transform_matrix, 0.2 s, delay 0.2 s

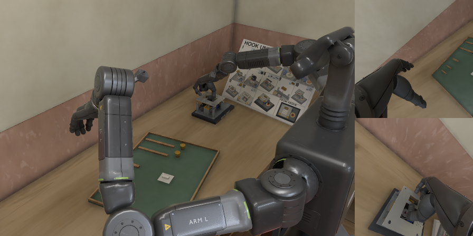R 620 -355 83, 0 0 -100, 100 4 0, 21, tips 17 21 108, 17 70 108, 6 45 63, -10 43 56, -22 42 51. L 480 333 325, 0 0 -100, -100 0 0, 96, tips 15 12 123, 21 -106 124, 4 -106 125, -13 -107 122, -28 -104 102. Base. Camera -126 750 845, 53 -65 -55, -78 -63 -1
right matrix: -0.044 0.999 -0.002 0.620 0.999 0.044 0.002 -0.355 0.002 -0.002 -1.000 0.083; gripper: 0.021; thumb: 0.017 0.021 0.108; index: 0.017 0.070 0.108; middle: 0.006 0.045 0.063; ring: -0.010 0.043 0.056; little: -0.022 0.042 0.051
left matrix: -0.001 -1.000 -0.001 0.480 -1.000 0.001 -0.001 0.333 0.001 0.001 -1.000 0.325; gripper: 0.096; thumb: 0.015 0.012 0.123; index: 0.021 -0.106 0.124; middle: 0.004 -0.106 0.125; ring: -0.013 -0.107 0.122; little: -0.028 -0.104 0.102
base: 0.000 0.000 0.000

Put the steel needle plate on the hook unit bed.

right matrix: -0.062 0.998 -0.014 0.621 0.998 0.062 -0.005 -0.355 -0.004 -0.014 -1.000 0.071; gripper: 0.006; thumb: 0.017 0.038 0.101; index: 0.020 0.054 0.101; middle: 0.006 0.045 0.064; ring: -0.011 0.043 0.056; little: -0.021 0.042 0.052
left matrix: -0.001 -1.000 -0.001 0.480 -1.000 0.001 -0.002 0.333 0.002 0.001 -1.000 0.325
